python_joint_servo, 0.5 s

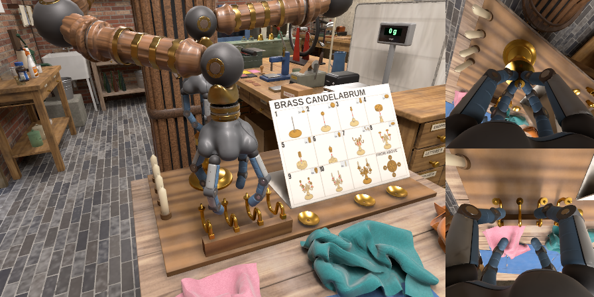R joints 24 66 -93 74 65 -78 8, 771 -75 137, 6 0 -100, 71 70 4, 87, tips 0 -54 178, 54 0 179, 0 53 179, -54 0 179. L joints 23 71 -103 112 67 -85 82, 505 -49 201, -1 -1 -100, -98 18 1, 14, tips 0 17 179, 17 0 179, 0 -17 179, -17 0 178. Torso joints 561. Base. Camera 1278 -249 515, -86 27 -44, 32 95 -4
right.servo_j([0.425, 1.153, -1.625, 1.290, 1.130, -1.368, 0.140])
right.gripper.move(0.087)
right.move_thumb(0.000, -0.054, 0.178)
right.move_index(0.054, 0.000, 0.179)
right.move_middle(0.000, 0.053, 0.179)
right.move_ring(-0.054, 0.000, 0.179)
left.servo_j([0.394, 1.238, -1.802, 1.961, 1.178, -1.488, 1.436])
left.gripper.move(0.014)
left.move_thumb(0.000, 0.017, 0.179)
left.move_index(0.017, 0.000, 0.179)
left.move_middle(0.000, -0.017, 0.179)
left.move_ring(-0.017, 0.000, 0.178)
torso.move(0.561)
base.move(0.000, 0.000, 0.000)

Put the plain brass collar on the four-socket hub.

right.servo_j([0.424, 1.153, -1.625, 1.288, 1.130, -1.368, 0.139])
right.move_thumb(0.000, -0.053, 0.178)
right.move_index(0.053, 0.000, 0.179)
right.move_middle(0.000, 0.054, 0.179)
left.servo_j([0.393, 1.237, -1.803, 1.959, 1.177, -1.488, 1.436])
left.gripper.move(0.022)
left.move_thumb(0.000, 0.022, 0.178)
left.move_index(0.020, 0.000, 0.178)
left.move_middle(0.000, -0.021, 0.179)
left.move_ring(-0.022, 0.000, 0.178)
